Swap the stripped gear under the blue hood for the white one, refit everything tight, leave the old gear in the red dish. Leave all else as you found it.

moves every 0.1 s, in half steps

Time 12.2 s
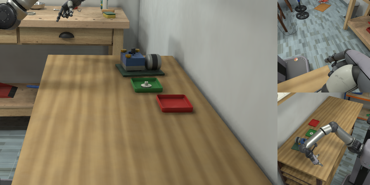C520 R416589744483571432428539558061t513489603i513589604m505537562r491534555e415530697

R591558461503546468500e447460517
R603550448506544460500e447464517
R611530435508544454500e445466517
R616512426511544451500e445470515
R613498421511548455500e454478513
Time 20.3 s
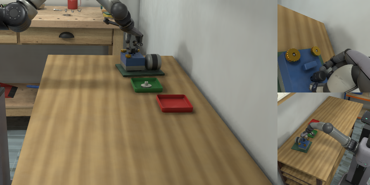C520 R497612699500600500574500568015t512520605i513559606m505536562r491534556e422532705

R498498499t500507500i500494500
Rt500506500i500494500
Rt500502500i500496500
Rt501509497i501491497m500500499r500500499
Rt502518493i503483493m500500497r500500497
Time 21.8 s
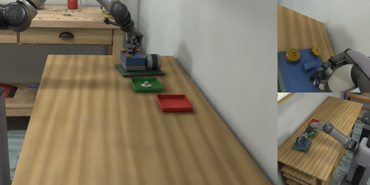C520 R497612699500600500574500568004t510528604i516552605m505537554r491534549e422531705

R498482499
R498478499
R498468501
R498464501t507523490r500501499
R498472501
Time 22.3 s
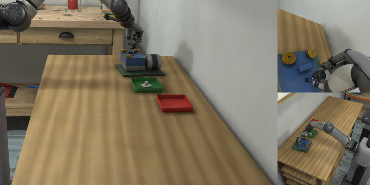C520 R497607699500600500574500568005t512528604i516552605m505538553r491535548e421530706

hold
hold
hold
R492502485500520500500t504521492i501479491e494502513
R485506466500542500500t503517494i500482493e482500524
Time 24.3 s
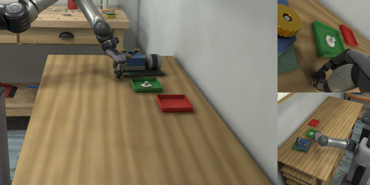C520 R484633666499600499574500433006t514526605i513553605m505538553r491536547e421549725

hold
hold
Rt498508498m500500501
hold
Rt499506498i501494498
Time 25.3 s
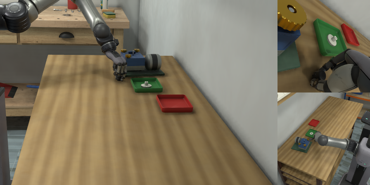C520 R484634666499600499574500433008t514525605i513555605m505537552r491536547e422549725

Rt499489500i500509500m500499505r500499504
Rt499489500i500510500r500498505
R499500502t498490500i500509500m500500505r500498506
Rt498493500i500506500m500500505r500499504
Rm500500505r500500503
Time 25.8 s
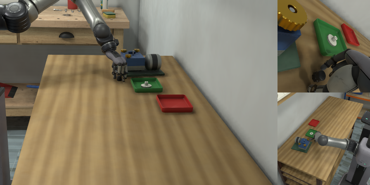C520 R484634666499600499574500433024t513514604i513565605m505537558r492534553e422550725

Rt500503500i500501500r500500502
R498496501t500509499i500494500m500500501
R498472501t501512498i501491499m500500497r500500498
R499444502500502500500t501510499m500500497e477500522
R503414509500516500500t500497501i500501501m500500502r500500501e461522545
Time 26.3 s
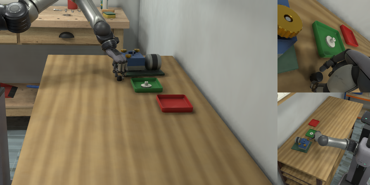C520 R484631666499600499574500433012t513523603i513558604m505537559r492534553e420549726

R504402520500536500500m500500503e459554559
R508408536500562500500i499503501e467590561
R511424545500584500500e486606546
R515442555500602500500e513600519
R518454560500614500500e538578491
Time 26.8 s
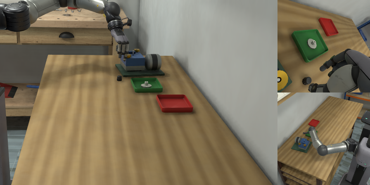C520 R487613674498600500536501407019t512517605i513562606m505536562r492534555e415566737

R519464562499620498500
R519470562499622498500
R516478557499612498500
R512486550500596500500
R509492534502566501500e550478444
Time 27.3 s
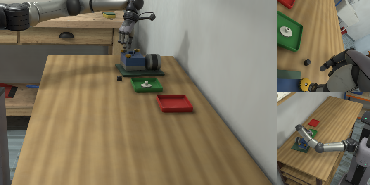C520 R491607687500600499453499412019t512517605i513562606m505536562r492534555e428571727

R505496518502536501500
hold
hold
hold
hold
hold
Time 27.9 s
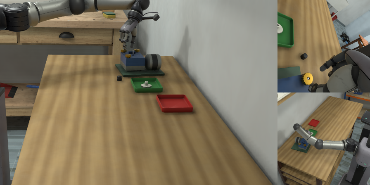C520 R492606689500600499440499420019t512517605i513562606m505536562r492534555e432569722

hold
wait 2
R499520496e501500498
R502542494501500498500e501500498
R502550494
R501542498
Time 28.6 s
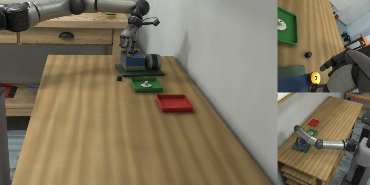C520 R493613688500600500440500420019t512517605i513562606m505536562r492534555e432569722

R498524499
hold
hold
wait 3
Rt500506500i500494500
R498498499502498501500
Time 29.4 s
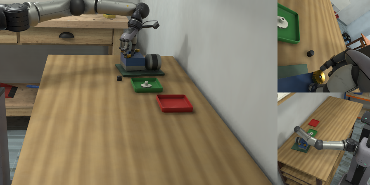C520 R493615689500600500440500420018t513518605i513561606m505536562r492534555e432570723

Rt500506500i500493500
R498498499500496500500
R498498499500490500500t501506498i501492498r500500499
R498500499500482500500t501512496i502486495m500500497r500500497
R498500501500470500500t502517494i503482493
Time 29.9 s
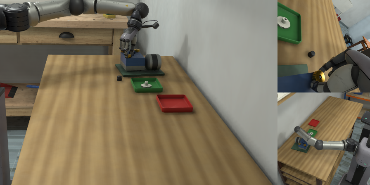C520 R493615688500600501445500417010t513523604i513555606m505536562r492534554e431570724

R498498501500456500500i503483494
R498498501500438500500t501517495m500500497r500500498
R498498501501420498500r500500498
R498498499501398498500m500500497r500500498e428478553
R498498499499382498500
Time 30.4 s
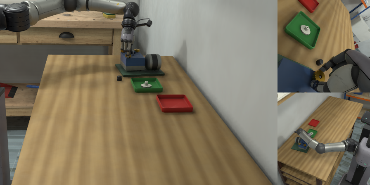C520 R493615689500600501491501400010t513524604i513555605m505537557r492534551e421567733

R498496499498372499500m500500497r500500498
R498496499498370499500
R496496499499376498500
R497496497499384498500m500501498r500501498
R498498499499394498500e512342370
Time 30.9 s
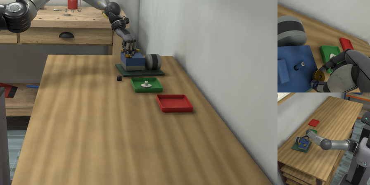C520 R492615689500600501576501435010t513524604i513555605m506537554r492534549e410543730

R499498498499402498500e527360335
R499498498499408498500
R499498498499418498500r500501499e530424309
R497500497498432499500e522464371
R497498497498446499500e513492441
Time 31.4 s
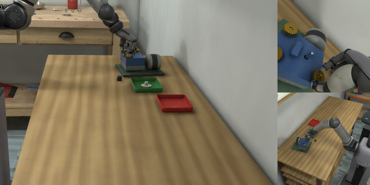C520 R492615689500600501600500495010t514524604i513555605m506538553r491536547e415521693

R498498499498452499500e511502478
R498496501500454500500e512506487
R498496499500454500500e515508492
R498498499500438500500e522516504
R500498500501410498500e540534520
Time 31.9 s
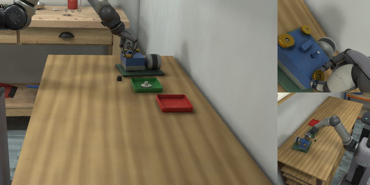C520 R492615689500600500595500532010t515524604i513555605m506538553r491536547e417521690

R500498500501384498500e557554534
R500498500500370500500t498516495e571576540
R498498499500366500500e578592540
R498498499500364500500e575602529
R498496499500364500500e569598508
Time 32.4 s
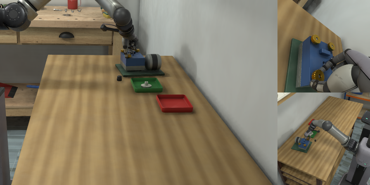C520 R492615689501600500531500595010t514524604i513555605m506538553r491536547e431537697

R496498499499364502500
R496498499499366502500
R496498499499366502500
R496496499499390502500
R498496499499432502500
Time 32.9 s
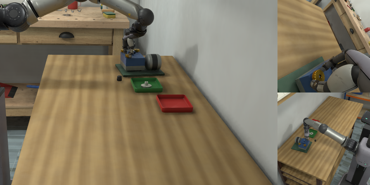C520 R492615688500600501438500579010t513524604i513555605m506538553r491536547e441552692

hold
hold
hold
R498498501498506501500t499512496i502487496
R498498501498518499500t500504499i501495499
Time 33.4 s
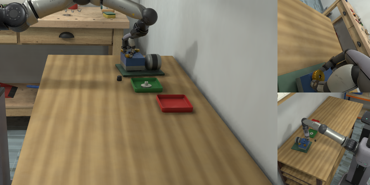C520 R492615688500600501429499571010t513524604i513555605m506538553r491536547e442554691

R498498501498556499500t500499500i500501500
R498498499500594500500t500498500i499502500
R498498499500622500500t501497500i500503500e465444527
R498496499500632500500t501497500i500503500
R498496499500636500500e450444550
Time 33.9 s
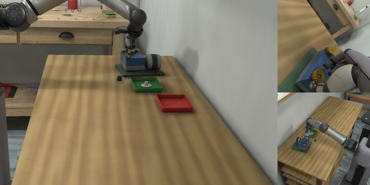C520 R492615688500600500489500599016t513520604i513559605m506538553r491536547e436544695

R496496501500636500500t500498500m500499504r500499504
R496498501500634500500t499499500i499501500m500500505r500498505
R496498501500634500500t499499500m500500505r500498506e436470573
R498500499500634500500m500500505r500499505
R498500499500634500500m500500504
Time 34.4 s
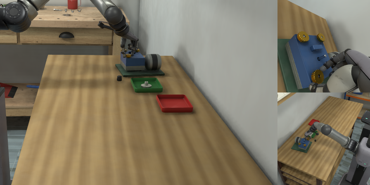C520 R492615688500600501580500560018t513518604i513561605m506537558r492533553e423535710

R498500499500628500500m500500502r500500502e435512585
R496498501500622500500m500500502
R498498501500614500500r500500501e448546583
R499496502498606499500e459580588
R502498501498600499500e471614589
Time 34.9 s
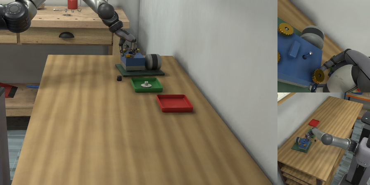C520 R492615688499600501596501474018t513518604i513561605m506537562r492533555e411542728

R502498501498600499500
R500500500501604498500
R498498499501612498500e516632530
R499498498501624498500
R499498498500632500500
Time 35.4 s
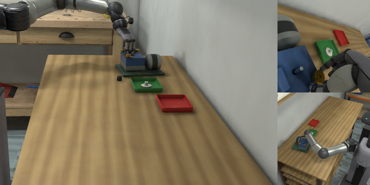C520 R492615689500600501548501412018t513518604i513561605m506537562r492534555e411570739

R499498498500636500500e578554455
R499498498500636500500
R497498497500636500500
R497498497500616500500
R497498497500572500500
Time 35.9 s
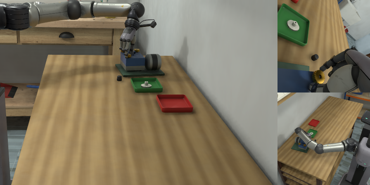C520 R492615688500600499452500412018t513518604i513561605m506537562r492534555e429576726

R496498499502532501500
hold
hold
hold
Rt500505500i500494500
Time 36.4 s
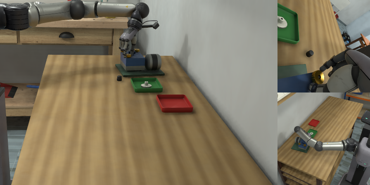C520 R492615688500600500440500420018t513518604i513561605m506537562r492534555e432575723

R500498500500496500500e501488498
R498498501500492500500i500494500e497486503
R498498501500484500500t500501500i500498500e486484511
R498498499501464498500t500504499i501493498r500500499
R498498501501442498500t501510498i502489497m500500497r500500498
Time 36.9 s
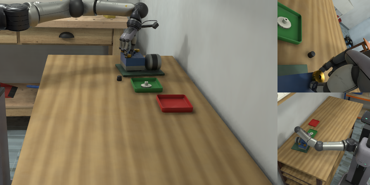C520 R492615688500600500448500415012t513522605i512556606m506537562r492534555e430572725

R498498501501410498500t500511497i502488496r500500497
R498498501500382500500t500511497
R498498501498364499500t500511497i502488496m500500497r500500498e411464559
R496496501499360498500r500500498
R496496499497364497500m500500497r500500498
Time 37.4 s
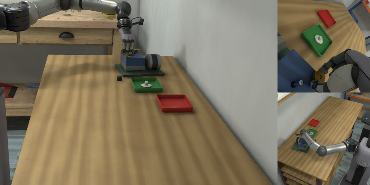C520 R493615689500600502530502405010t514523604i513555605m506537557r492534552e414566737

R496496499499372498500
R497496497497384497500t499511497m500500498r500500498
R497496497499398498500e510336384
R497496497499406498500m500500498r500501498e522354350
R497498497499412498500e531378321
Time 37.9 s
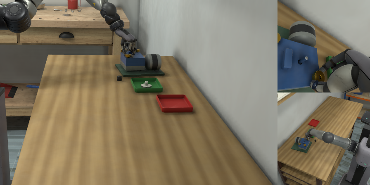C520 R492615689500600501592500461010t514523604i513555605m506537555r492534549e411533720

R497498497499412498500e533408307
R497498497498412499500t499507498i501492498m500501499r500501499e532446332
R497498497498404499500t499509497i501490497e529482390
R499498498500388500500t498510497i501489497r500501499e537514459
R500498500501372498500t498511497i501487496r500501499e553544512
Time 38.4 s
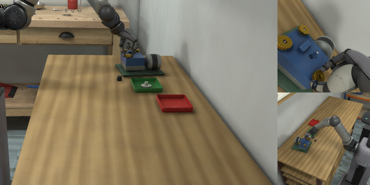C520 R492615689500600501595500530011t514523604i513555605m506538553r492535547e417521690

R501496498501360498500e569570542
R501496498499356498500e581592551
R499496498498356499500i502489497e582604541
R499496498500358500500e575596508
R497498497499358502500
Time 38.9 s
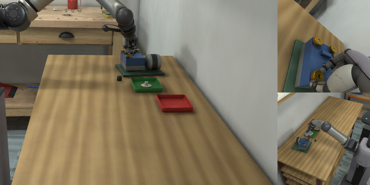C520 R493615689501600500521500598011t515522604i513554605m506538553r492536547e432539697

R497496497499358502500
R497496497499356502500
R497496497499376502500e539570476
R497496497499420502500
Rt496510497i502487496
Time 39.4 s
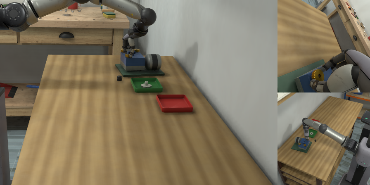C520 R492615689500600501433499574011t515524604i513556605m506538553r492536547e442553691

R496496499498488499500
hold
hold
R498496499498500501500
hold
hold
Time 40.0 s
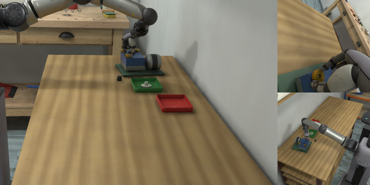C520 R492615689500600502429499570011t513524604i513556605m506538553r492536547e442554691

R498496499498506501500t499506499i501492498
R498496499498518501500t500501500i500499500
R498498499498556501500t500499500i500501500
R498498499498596501500t500498500i500502500
R496498499499624502500t500496500i500503500e463440526
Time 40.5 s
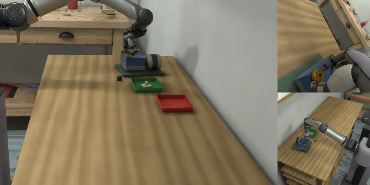C520 R493615689500600501460499592014t513522604i513558606m506538553r492536547e440549692

R496496499499632502500
R496496499500634500500m500499502r500499502
R498496501500634500500m500499505r500499504e443450556
R496498501500634500500t500499500r500499504
R496498501499634502500m500500505r500499505
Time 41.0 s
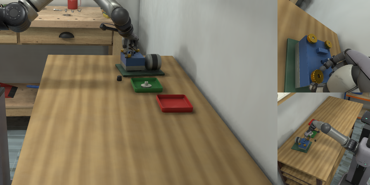C520 R493615689500600501558499582017t513519604i513560606m506537557r492535551e429537702

R496498501499634502500m500500505r500499504e432482582
R496498499500634500500r500499504
R498498499498628499500
R498500499498622499500
R498498499500612500500e450544581
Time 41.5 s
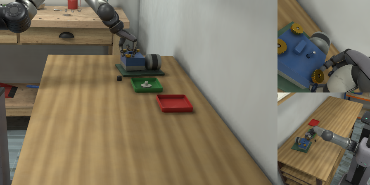C520 R492615688499600501600501498018t512518604i513560606m506537562r492534555e415536720

R500498500501604498500e461578588
R499498502501598498500
R499498502500598500500e482636582
R500498500500604500500
R498498499500612500500
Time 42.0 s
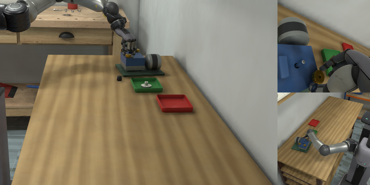C520 R492615689500600501571501429018t512518604i513560606m506537562r492534555e409558738

R499498498500622500500
R499498498500630500500e561586479
R499498498498636499500
R499498498498636499500
R499498498500636500500e600510419
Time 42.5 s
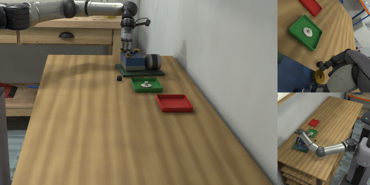C520 R492615689500600500480500402018t512518604i513560606m506537562r492534555e421576734

R497498497500620500500
R497498497502578501500e555490441
hold
hold
hold
